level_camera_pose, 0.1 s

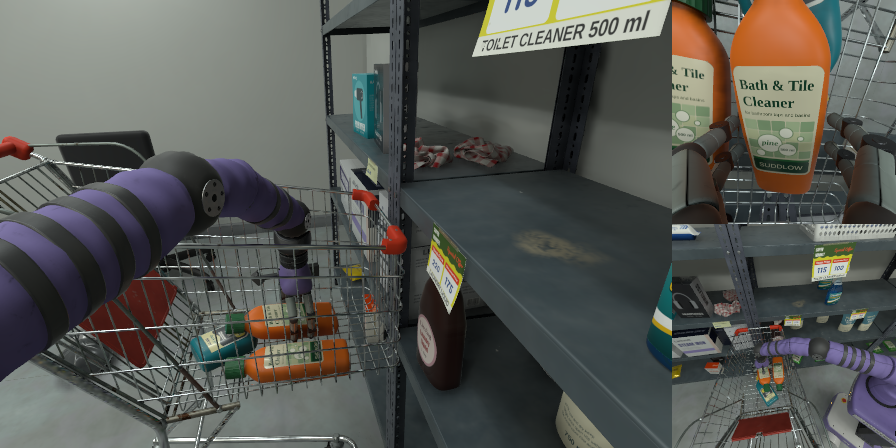R -113 529 718, -5 100 7, -30 -8 95, 97, tips 18 -57 147, 18 56 147, -18 56 147, -18 -56 147. Camera 1204, -2 39 92, 100 4 0
R472632429495600507470492595097t500500500i500500500m500500500r500500500

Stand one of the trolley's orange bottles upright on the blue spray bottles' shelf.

R472633429495600507470491595098
